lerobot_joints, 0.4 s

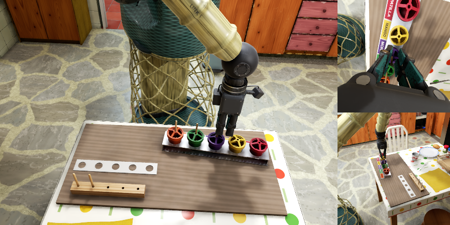R joints 132 21 35 118 -63 -45 6, 634 -85 823, 1 0 -100, 87 -49 0, 17. Torso joints 531. Camera 1096 -445 1401, -68 26 -68, 35 94 2
{"j1.pos": 131.5, "j2.pos": 21.4, "j3.pos": 35.1, "j4.pos": 118.0, "j5.pos": -63.2, "j6.pos": -44.6, "j7.pos": 5.7, "grip.pos": 15, "t1.pos": 531.3}

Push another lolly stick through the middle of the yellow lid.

{"j1.pos": 135.8, "j2.pos": 26.9, "j3.pos": 35.3, "j4.pos": 118.7, "j5.pos": -60.8, "j6.pos": -49.7, "j7.pos": 0.6, "grip.pos": 15, "t1.pos": 530.8}
